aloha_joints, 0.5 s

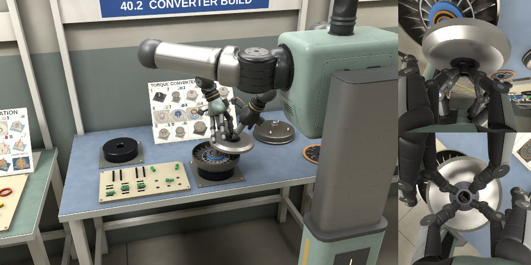R joints 92 -8 -107 111 -63 -32 -114, 381 179 161, 34 34 -88, 74 -67 3, 17, tips 0 -18 145, 23 89 139, 0 17 146, -23 89 139. L joints 95 52 -111 108 -67 26 -76, 406 204 164, -35 -34 -87, 74 -67 -4, 18, tips 0 18 145, 23 -93 138, 0 -18 147, -23 -88 140. Torso joints 845. Base. Camera -803 591 827, 86 -19 -47, -22 -97 -2
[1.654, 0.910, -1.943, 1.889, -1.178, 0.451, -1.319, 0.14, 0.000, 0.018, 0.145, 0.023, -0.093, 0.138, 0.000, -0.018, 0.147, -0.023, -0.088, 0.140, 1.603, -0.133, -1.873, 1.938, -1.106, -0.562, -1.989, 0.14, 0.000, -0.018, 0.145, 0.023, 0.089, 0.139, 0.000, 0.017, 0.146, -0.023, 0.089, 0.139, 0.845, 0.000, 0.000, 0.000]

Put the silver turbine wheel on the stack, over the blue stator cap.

[1.712, 1.016, -2.021, 1.856, -1.230, 0.498, -1.488, 0.02, 0.000, -0.007, 0.133, 0.023, -0.090, 0.139, 0.000, 0.019, 0.127, -0.023, -0.085, 0.141, 1.584, -0.298, -1.844, 1.707, -1.094, -0.518, -2.035, 0.01, 0.000, 0.007, 0.133, 0.023, 0.084, 0.141, 0.000, -0.018, 0.127, -0.023, 0.085, 0.141, 0.845, 0.000, 0.000, 0.000]
